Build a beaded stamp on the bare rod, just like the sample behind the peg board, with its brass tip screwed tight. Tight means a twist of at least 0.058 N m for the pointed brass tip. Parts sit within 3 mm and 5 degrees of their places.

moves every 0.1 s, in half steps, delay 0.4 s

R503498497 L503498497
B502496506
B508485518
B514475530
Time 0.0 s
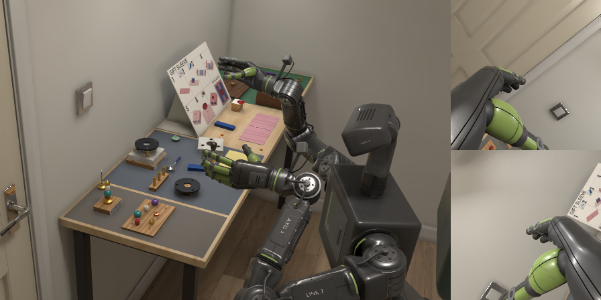C529 R512656664401495486487492599096t515488623i521606624m504606625r487607622l472604602e583723684 L514666552447498585584507553096t515512623i521394624m504394625r487393622l472396602e534720475

R490504509 B516474532
B511482522
L499500496
hold
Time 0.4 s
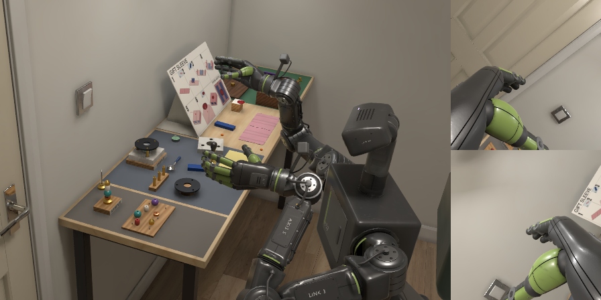C529 R504655663402495481482491598096t515488623i521606624m504606625r487607622l472604602e573723687 L512665551443498582582507557096t515512623i521394624m504394625r487393622l472396602e534720476

hold
hold
hold
hold
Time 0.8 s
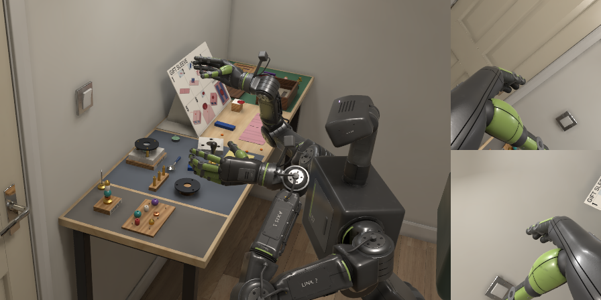C529 R495656664403495477478492597096t515488623i521606624m504606625r487607622l472604602e565721691 L507666553440498580579507560096t515512623i521394624m504394625r487393622l472396602e534720477

hold
hold
hold
R504496496
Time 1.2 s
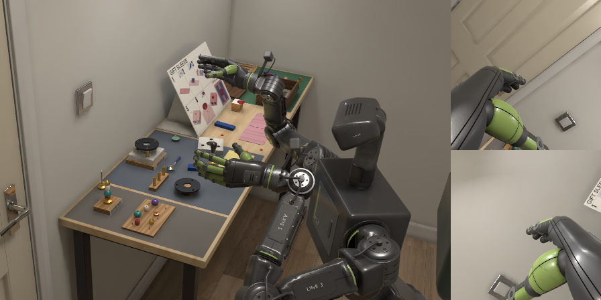C529 R495656664403495478478492597096t515488623i521606624m504606625r487607622l472604602e565723690 L507666553440499580579507560096t515512623i521394624m504394625r487393622l472396602e534720477

R501494499 L501494499
R500482500e499488499 L500482500e500482503
R501466499e499472499 L501466499e499466501
R503452497e501456501 L503454497e497456503
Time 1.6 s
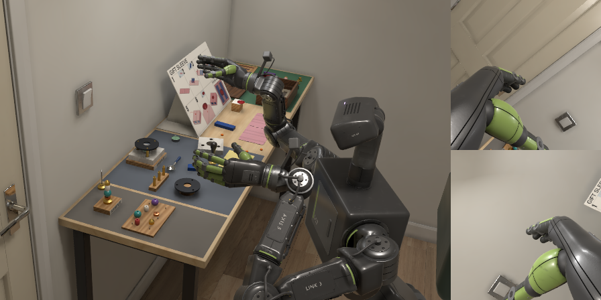C529 R496656664403495477478492597096t515488623i521606624m504606625r487607622l472604602e565722690 L508666552440498580579507560096t515512623i521394624m504394625r487393622l472396602e534720477

R502450496e507448505 L503452497e497456506
R503450497e504452502 L503452497e498454504
R503456497e499462499 L503458497e500458500
R503456497e496462498 L501458499e500458500
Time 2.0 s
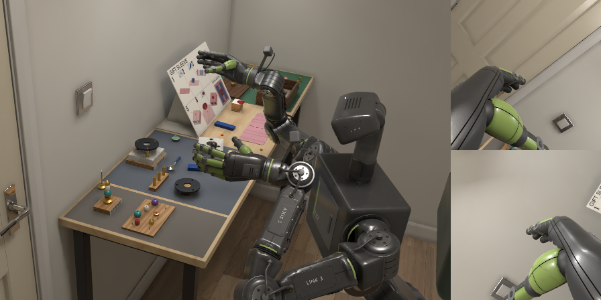C529 R495650664403495477478492597096t515488623i521606624m504606625r487607622l472604602e565716691 L507659553439499580579507560096t515512623i521394624m504394625r487393622l472396602e534713478

R503458497e499462499 L501458499e499460501
R503460497e499466499 L503460497e500462500
R503468497e490480492 L503468497e503468497
R503482497e490496492 Le502482496
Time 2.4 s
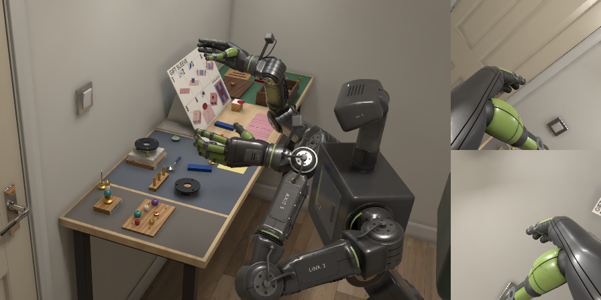C529 R496641664403495477478492597096t515488623i521606624m504606625r487607622l472604602e566707691 L508651553440498580579507560096t515512623i521394624m504394625r487393622l472396602e534706478

L503498497
R503498497
hold
hold
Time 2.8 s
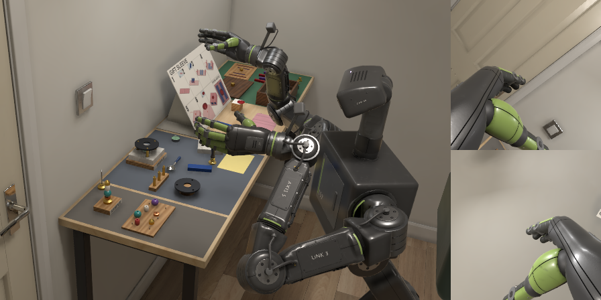C529 R496633664403495478478492597096t515488623i521606624m504606625r487607622l472604602e565700690 L507643553440498580579507560096t515512623i521394624m504394625r487393622l472396602e534698478

hold
Li499500500m500505500r500501500
Li497500500m500529496r500518501l500505503
Li496500500m501553477r501547490l503533506
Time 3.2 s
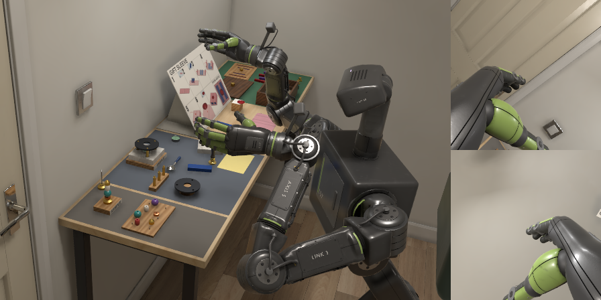C529 R496634664403495478478492597096t515488623i521606624m504606625r487607622l472604602e565700690 L508644553440498580579507560096t515512623i521394624m504394625r487393622l472396602e534697477

Li495500500m502552460r502562461l507560489
Lm502531456r502544450l507557460
Lm501511471r502518457l502529455
hold
Ll500499489
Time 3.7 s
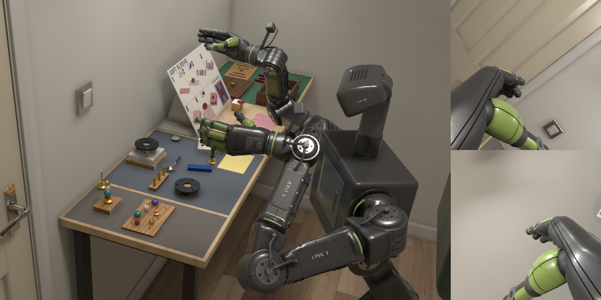C529 R495634664403495478478492597096t515488623i521606624m504606625r487607622l472604602e565700690 L507644553440498580579507560081t515512623i518395624m505437612r488428618l474417609e534697477

Lr500500498l501500495
hold
Rm500497500
Ri498500500m500480498r500487501l500497502
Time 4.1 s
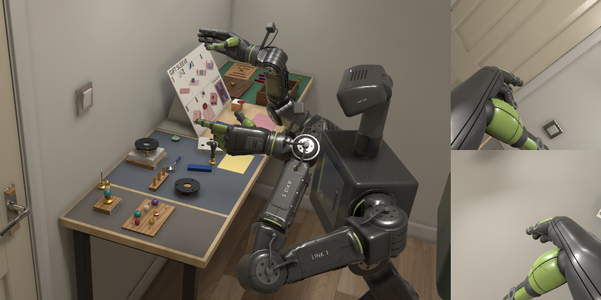C529 R495634664403495477478492597096t515488623i521606624m504606625r487607622l472604602e565700690 L507644553440498580579507560072t515512623i515395624m506457575r490460567l478461563e534697477

Ri496500500m500453483r500460494l502476507
Ri495500500m502444459r502439468l506444494
Rm503461454r503449451l507439465
Ri498500500m502485467r502476453l504462454
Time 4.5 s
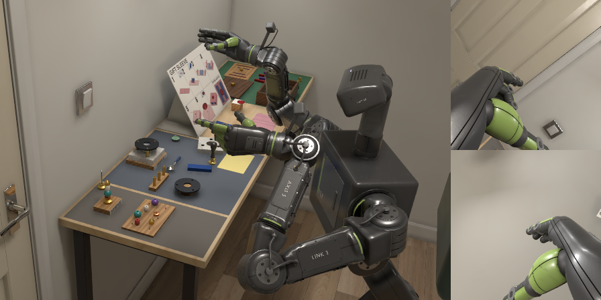C529 R495634664403495477478492597096t515488623i521606624m504604625r487606622l472604602e565700690 L507644553440498580579507560072t515512623i515395624m506457574r490460566l479461560e534697477

Rr501496474l501491465
Rl500500488
Rr500500498l501500498
Rr500500499l501500498
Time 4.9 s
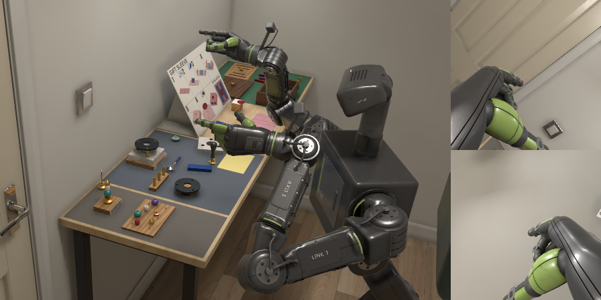C529 R495634664403495477478492597072t515488623i516604624m506545582r490541583l478540584e565700690 L507644553440498580579507560072t515512623i515395624m506457574r490460566l479461559e534697477

Rl501500498
hold
Rl500501499
Rl500501499
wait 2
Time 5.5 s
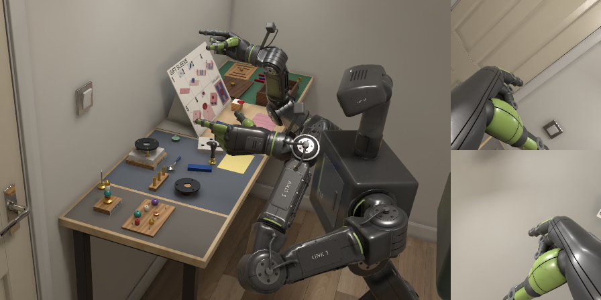C529 R495634664403495478478492597072t515488623i515605624m506544574r490540566l479538561e565700690 L507644553440498580579507560072t515512623i515395624m506457574r490460566l479461559e534697477

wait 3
R496508498500498497500t500511501i500489501
R487522498502498493500t500512501
R473544497505496487500t500514501i500487501
R460564498508494482500t500512500i500487500
R452578498510494478500t500513500i500487500e499546487
R449584498510492475500t500512500i500488500e508540490
R446588497510492475500t500511500i500488500e512534492
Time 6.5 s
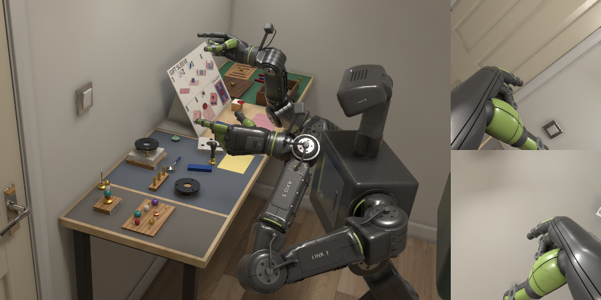C529 R494636664403498477477492597058t515497624i516596625m506544574r490540566l479539560e564702690 L508644553440498580579507560072t515512623i515395624m506457574r490460566l479461559e534697477

R446586497510492475500t500510500i500488500e506526492
R446586497510492475500t500509500i500488500e506520495
R446586497510492475500t500509500i500490500e506510497
R446588497510492475500t500510500i499495500e501500499
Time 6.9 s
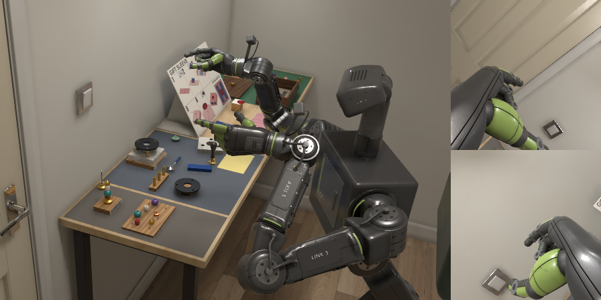C529 R482656664406518471469490595034t515513624i516579625m506544574r490540566l479539560e564713686 L507644553440499580579507560072t515512623i515395624m506457574r490460566l479461559e534697477

R446588497510492475500t500502499i500497499e497496500
R446586497510492475500t501513496i502485495m500500498r500500498l500500498
R445586499510492475500t500504499i500495499m500500499r500499500l500500499
R445588499510492475500t501515496i502488496m500500498r500500498l500500498
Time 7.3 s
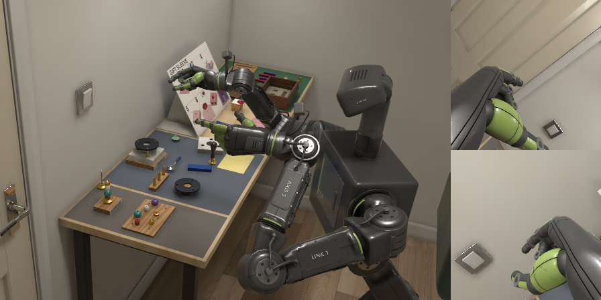C529 R469676663413537468461489592015t515524625i516565626m506544574r490540566l479539560e565716686 L507643553440498580579507560072t515512623i515395624m506457574r490460566l479461559e534697477

R445588499510492475500t502521492i503483492m500500497r500500497l501500497
R445586499510494475500t500498501i500503501m500500501r500500501l500500501
R446586497510494475500t499490504i498512505
R446588497510492475500i498512504r500500502l500500502
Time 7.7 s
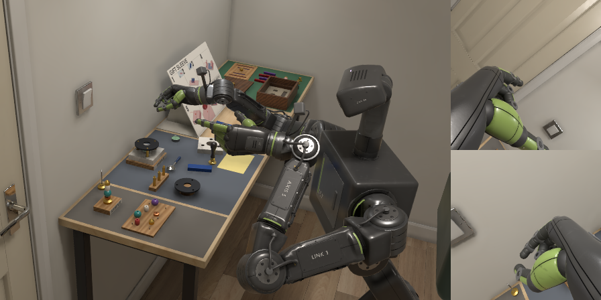C529 R457697663424556466453491588001t516534623i516556623m506544573r490540565l479539559e562716684 L507644553439498580579507560072t515512623i515395624m506457574r490460566l479461559e534697477

R445588499510492475500m500500501r500501501
R443586497510492478500
R444584494510494478500
R445572487508496482500
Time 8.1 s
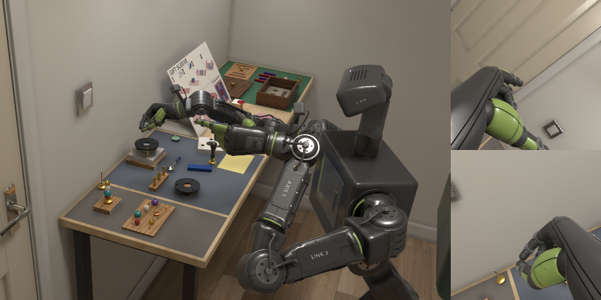C529 R446715662437570466448494585000t516536623i516556624m506544573r490540565l478539559e555718680 L507644553439499580579507560072t515512623i515395624m506457574r490460566l479461559e534697477

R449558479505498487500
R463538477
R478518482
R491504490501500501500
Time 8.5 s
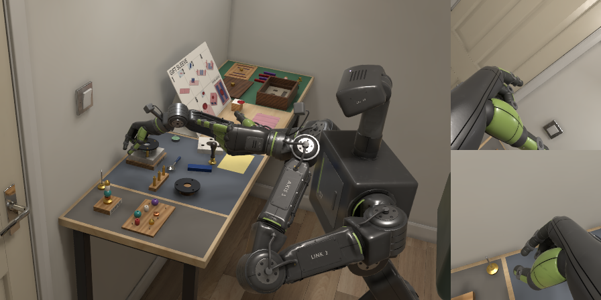C529 R433735662454582468441499581008t515531625i515563625m506544574r490541566l479539559e543721670 L507644553439499580579507560072t515512623i515395624m506457574r490460566l479461559e534697477

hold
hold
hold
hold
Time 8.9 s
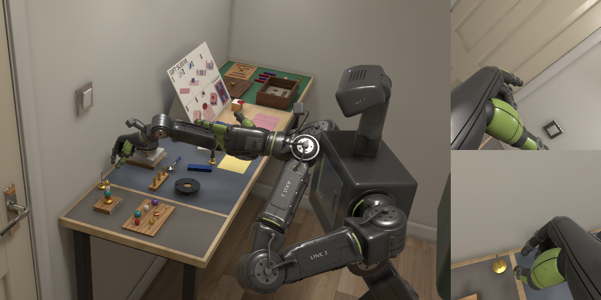C529 R424745657459586469440500580008t515530625i515563625m506544574r490541566l479539559e534722660 L507644553439498580579507560072t515512623i515395624m506457574r490460566l479461559e534697477

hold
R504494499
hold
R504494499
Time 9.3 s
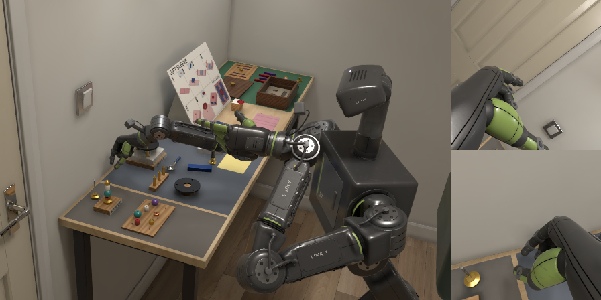C529 R424745657459586469440500580008t515530625i515563625m506544574r490541566l479539559e534722660 L508644553440498580579507560072t515512623i515395624m506457574r490460566l479461559e534697477

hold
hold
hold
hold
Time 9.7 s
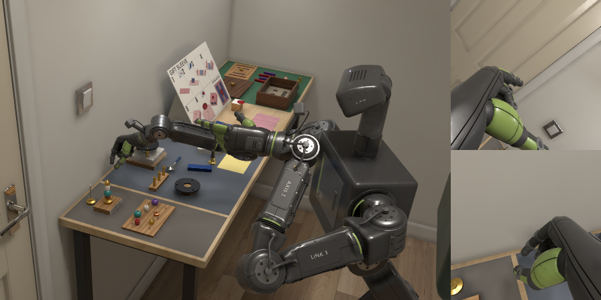C529 R424745657459586469440500580008t515530625i515563625m506544574r490541566l479539559e535722660 L507644553440498580579507560072t515512623i515395624m506457574r490460566l479461559e534697477

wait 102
R500496494499496501500
R499496490497492503500
R494494484496486504500
R491494478494478505500
R489494473491472508500
R489494470491470508500
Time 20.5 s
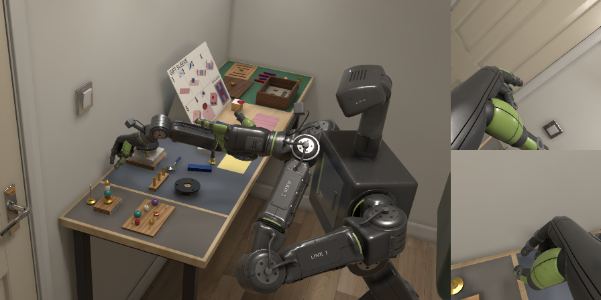C529 R424745657459585468438500579008t515530625i515563625m506544574r490541566l479539559e535722660 L507644553440498580579507560072t515512623i515395624m506457574r490460566l479461559e534697477

R487494468491468508500
R485496468490470509500
R481504458491476508500
R477512448494480505500
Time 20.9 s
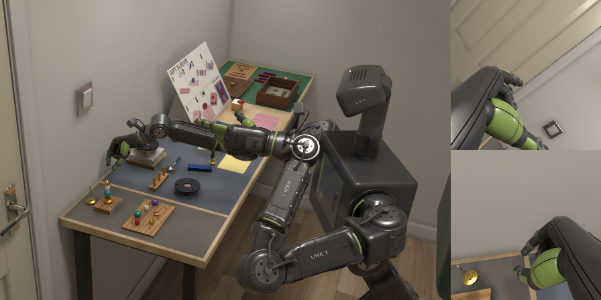C529 R421744652461582458427501569008t515530625i515563625m506544574r490541566l479539559e534722660 L507644553440498580579507560072t515512623i515395624m506457574r490460566l479461559e534697477

R481514455
R489510473
R496504487500500500500
hold
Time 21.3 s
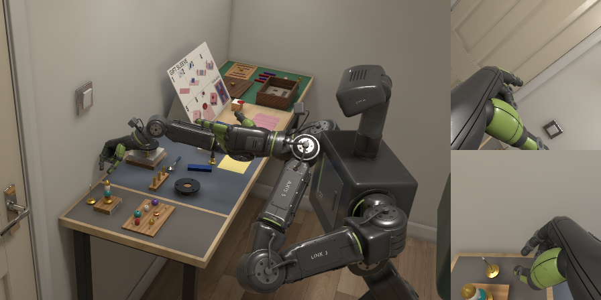C529 R418744644467577445414500551008t515530625i515563625m506544574r490541566l479539559e531721657 L507644553440499580579507560072t515512623i515395624m506457574r490460566l479461559e534697477

hold
hold
hold
hold
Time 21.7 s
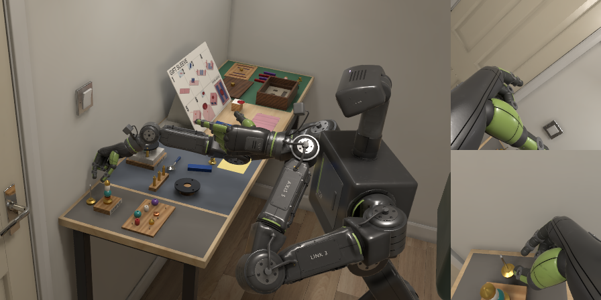C529 R414747637470575442412500547008t515530625i515563625m506544574r490541566l479539559e528720651 L507644553439498580579507560072t515512623i515395624m506457574r490460566l479461559e534697478

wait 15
R499504490
R492512480
R486516470
R483518464
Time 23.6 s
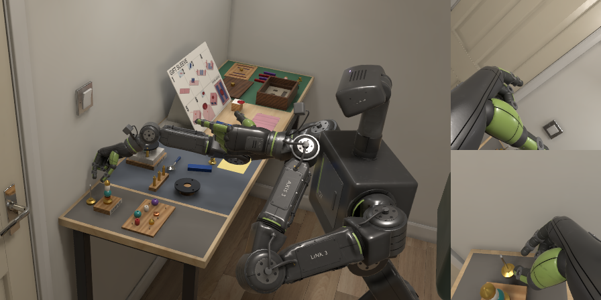C529 R414747637470575442412500547008t515530625i515563625m506544574r490541566l479539559e528720651 L507644553440498580579507560072t515512623i515395624m506457574r490460566l479461559e534697477

R485512468
R491506476
R498500486
hold
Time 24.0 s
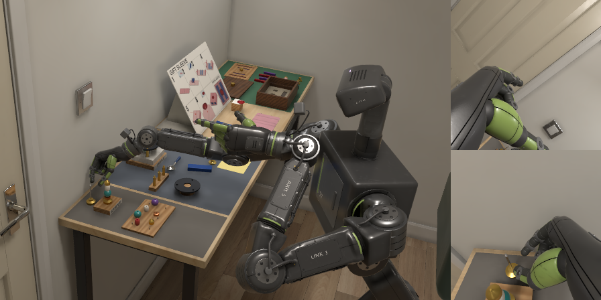C529 R412750634470575442412500547008t515530625i515563625m506544574r490541566l479539559e526720648 L507644553440498580579507560072t515512623i515395624m506457574r490460566l479461559e534697477

hold
R503496497
hold
hold
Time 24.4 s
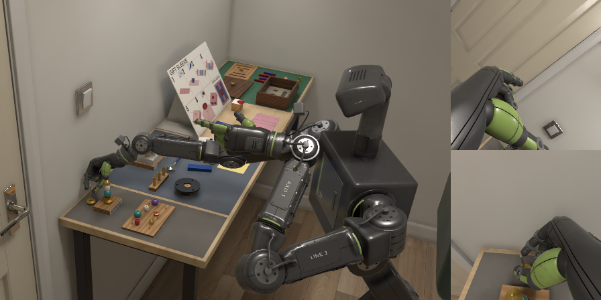C529 R409752628470575442412500547008t515530625i515563625m506544574r490541566l479539559e523719643 L507644553439498580579507560072t515512623i515395624m506457574r490460566l479461559e534697478

hold
hold
hold
hold
hold
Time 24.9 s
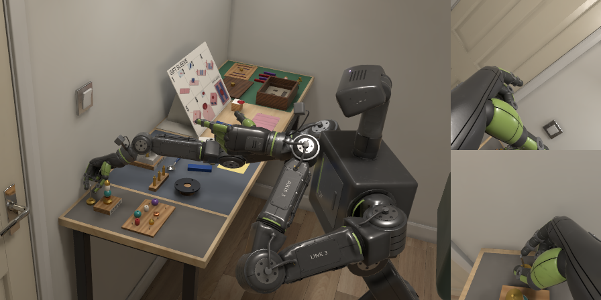C529 R409752628469575442412500547008t515530625i515563625m506544574r490541566l479539559e523719643 L507644553440498580579507560072t515512623i515395624m506457574r490460566l479461559e534697478

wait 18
R501498499500498500500t500506500i500495500
R500498500
Rt500506500i501495500
Rt500506500i501495500
Rt500505500i501495500
Rt500506500i500495500
Rt500502499
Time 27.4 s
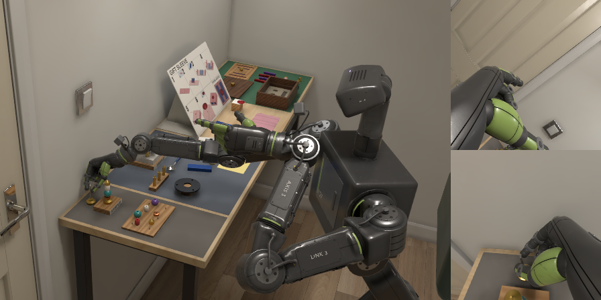C529 R409752629470575442411500546000t515536625i516558625m506544574r490541566l479539559e522718642 L507644553440498580579507560072t515512623i515395624m506457574r490460566l479461559e534697478

Rt500506498i500495498m500500499r500500499l500500499
Rm500500497r500500497l500501498
Rt501508498i501495498l501500497
R503496497m500500497r500500497l501501497
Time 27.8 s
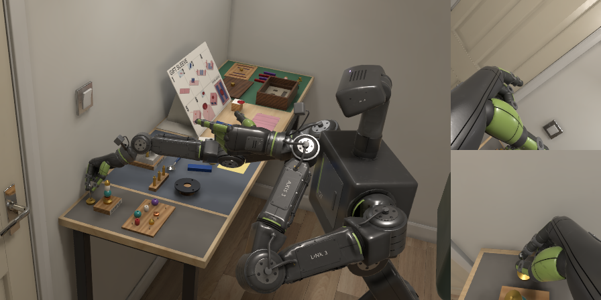C529 R409752629470575442411500546000t515539625i516555626m506544574r490541566l479539559e522718642 L508644553440498580579507560072t515512623i515395624m506457574r490460566l479461559e534697478

Rm500500497r500501498
hold
hold
hold
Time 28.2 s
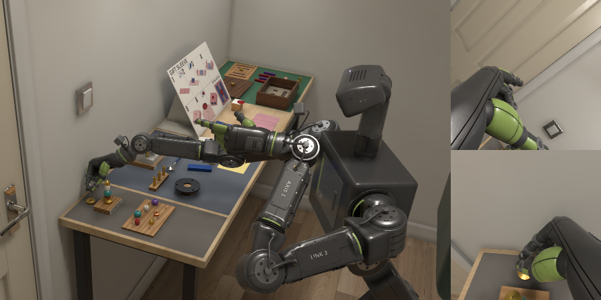C529 R409752629470575442411500546000t515540625i516555626m506544572r490541563l479539557e522718642 L507644553440498580579507560072t515512623i515395624m506457574r490460566l479461559e534697478

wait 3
R503492497 Lt500492502i500514502
R503486497 Lt500488502i500517502
R503476500 Lt500489501i500515501
R504470499 Lt500489500i500511500
R503470497 Lt500491500i500511500
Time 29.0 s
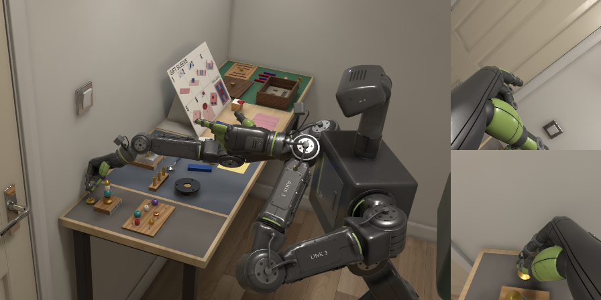C529 R409752629470575442411500546000t515541625i516555626m506544569r490541562l479540556e522718642 L507644553440498580579507560071t515512623i515395624m506457574r490460566l479461559e534697478

R503474497 Lt500490500i500511500
R504462499 Lt500490500i500510500
R504448499 Lt500491500i500505500
R506428495500498500500e496472514 Lt500491500i500503500
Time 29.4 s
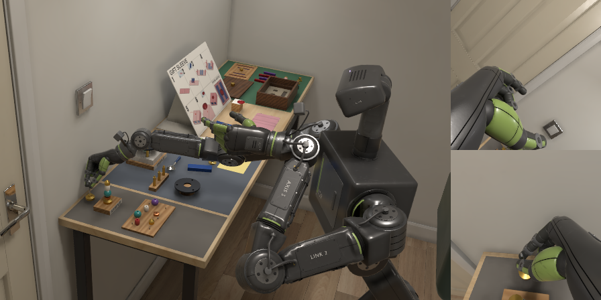C529 R409747629470575442411500546000t515541625i516555626m506544569r490541562l479540556e522717643 L507644553440498580579507560044t515496625i515417626m506457574r490460566l479461559e534697478

R512414492500496500500 Lt500499499i500505499
R528410486499494501500 Lt501487497i502517496m500500498r500500498l500500498
R544416474499490501500 Lt500497499i500504499m500499500r500500499l501500500
R561436466500486500500 Lt501485498i501510498m500500498r500500498l500500499
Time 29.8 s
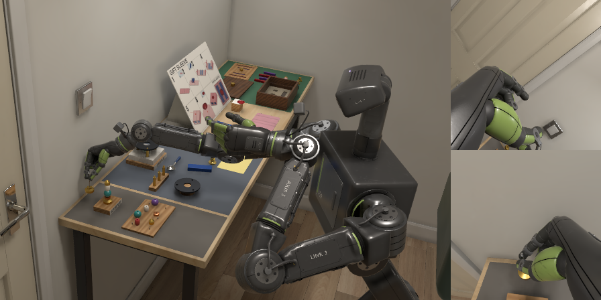C529 R409739629470576442411500546000t515541625i516555626m506544569r490541562l479540556e522715645 L507644553440498580579507560030t515486625i515426626m506457574r490460566l479461559e534697478

R573454461500482500500 Lt499503501i498490502m500500501r500500501l500500501
R579476456499480499500 L499508499497502500500
R580486454499480499500 L494524500494504497500
R580494454500480500500 L489548499490510495500i500497500
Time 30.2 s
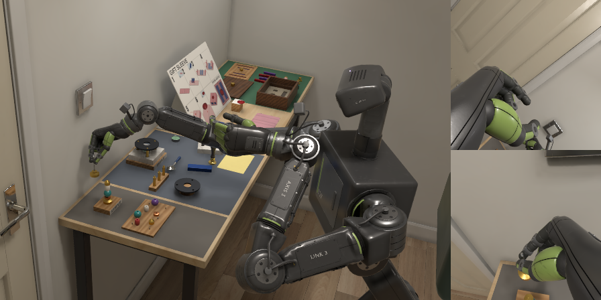C529 R416721625473575440409500541000t515541625i516555626m506544569r490541562l479540555e524712651 L507644553440498580579507560016t516477623i516435624m506457573r490460565l479461559e534697477

R583494454500480500500 L484570501485514495500
R583494454499480499500 L482586501482516495500e542560451
R582494453499480499500e531512528 L480594502479518495500
R582496453499480499500 L482596501478520493500
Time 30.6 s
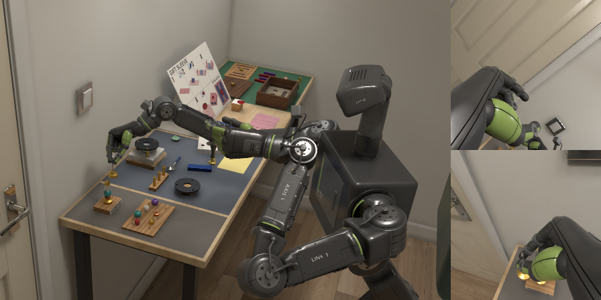C529 R433717616481576437404500528000t515541625i516555626m506544569r490541562l479540555e530717658 L506648553442502581581508558022t515479624i515427625m506457574r490460566l479461559e535699476

R581496456499480499500 L480598502478520493500
R581498456497480500500 L479600503478518493500
R581502456500480500500 L480600505479518492500e543524467
R579512456500480500500 L481598503479520492500
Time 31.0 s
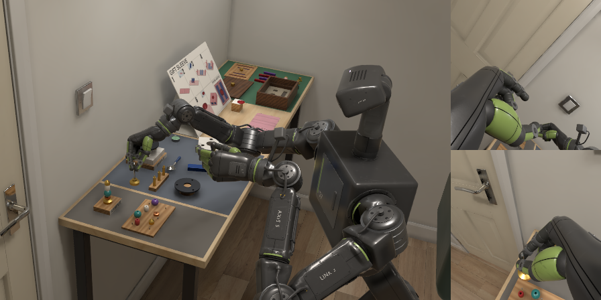C529 R453716605492576435401500513000t515541625i516555626m506544569r490541562l479540555e539721666 L501670554455519587589512544023t515480624i515427625m506457574r490460566l479461559e546714464

R574522460499482499500 L480596502478520493500
R567538464499484499500 L479598503478518493500
R558550469500486500500 L479598503479518492500
R545564475500488500500 L480598505479518492500e505496490
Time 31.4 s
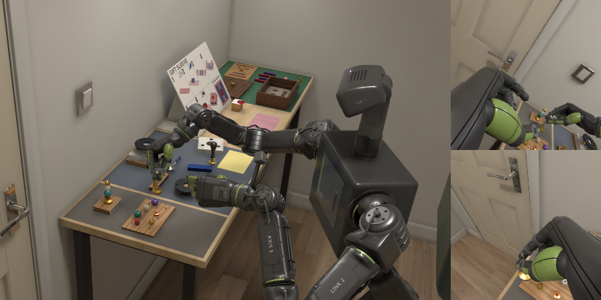C529 R471718596501576435400499499000t515541625i516555626m506544569r490541562l479540555e546724670 L496693555469535588595513528023t515480624i515427625m506457574r490460566l479461559e556720457

R535572482500492500500 L480598505478518493500e497490494
R525578488500494500500 L479598503478518493500
R513576494 L480598505478520493500
R506568497 L480596508479518495500
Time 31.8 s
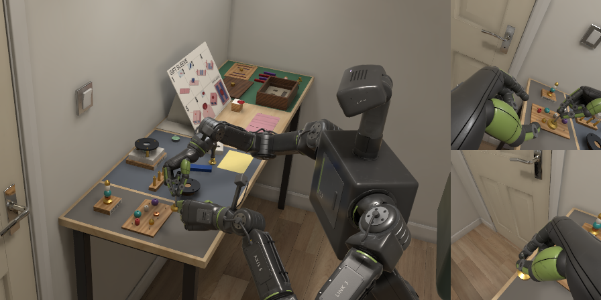C529 R484729590508575435401500488000t515541625i516555626m506544569r490541562l479540555e553729673 L492716556484551584599511513023t515480624i515427625m506457574r490460566l479461559e559722455

R504556499 L483594510480516493500
R503538500 L491582519485512495500
R503520500 L496564528490508498500e482514530
R503506500 L503544527e487514525
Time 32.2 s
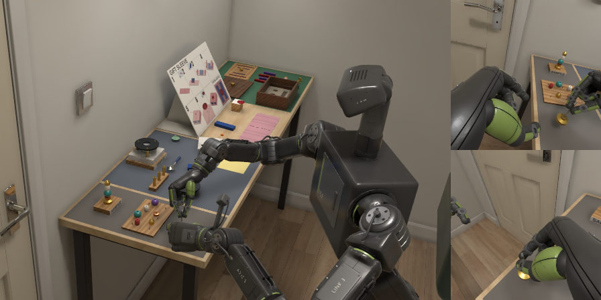C529 R487746588509575435401500486000t515541625i516555626m506544569r490541562l479540555e561734673 L487739557498565576600507497023t515480624i515427625m506457574r490460566l479461559e556721457

L505524520
R503498497 L504510510
hold
hold
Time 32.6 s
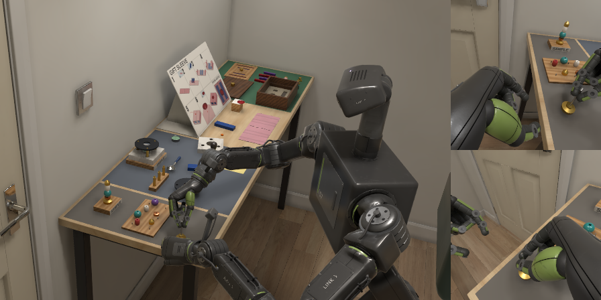C529 R487752588509575435401500486000t515541625i516555626m506544569r490541562l479540555e563736672 L485753562505571571599503490023t515480624i515427625m506457574r490460566l479461559e553722462

hold
hold
hold
L503496497
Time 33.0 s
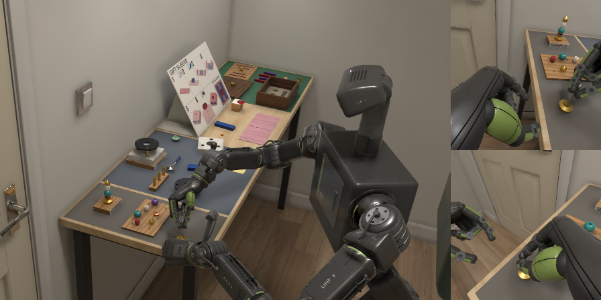C529 R487752588509575435401500486000t515541625i516555626m506544569r490541562l479540555e563736672 L485756564505571571599503490023t515480624i515427625m506457574r490460566l479461559e552725464

L504494496
hold
hold
hold
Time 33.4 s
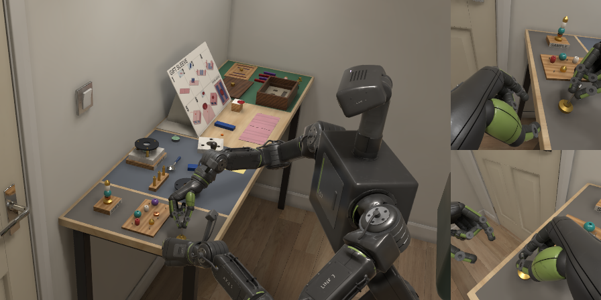C529 R487752588509575435401500486000t515541625i516555626m506544569r490541562l479540555e563736672 L486756564505571571599503490023t515480624i515427625m506457574r490460566l479461559e552724464

R501500499
hold
R501500499
hold
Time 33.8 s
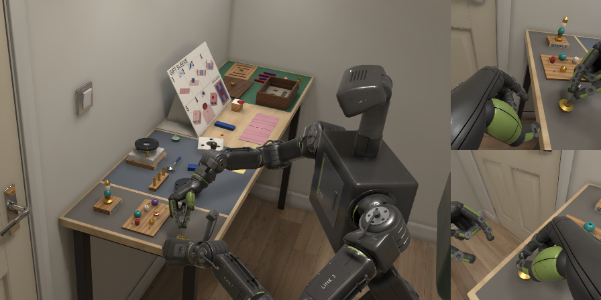C529 R487752588509575435401500486000t515541625i516555626m506544569r490541562l479540555e563736672 L486755564505571571599503490023t515480624i515427625m506457574r490460566l479461559e552724464

hold
hold
Rt501503499i500496499m500500499r500500499l500500499
Rt500491502i499510502m500500501
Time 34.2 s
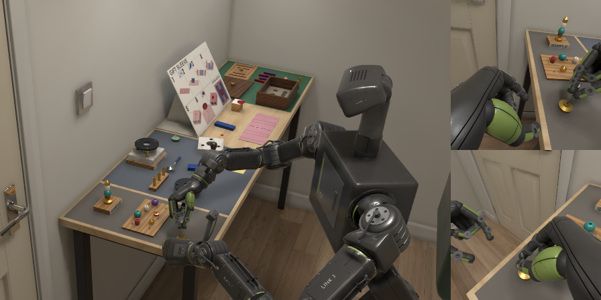C529 R487753588509575435401500486000t515541625i516555626m506544569r490541562l479540555e563736672 L486755564505571571599503490023t515480624i515427625m506457574r490460566l479461559e552724464

Rt500479503i498528502m500500502r500500501l500500501
Rt500459501i497542500r500499503
Rt500457497i499534498m500500502r500498503l500498503
Ri501521496m500500502r500499503l500498503
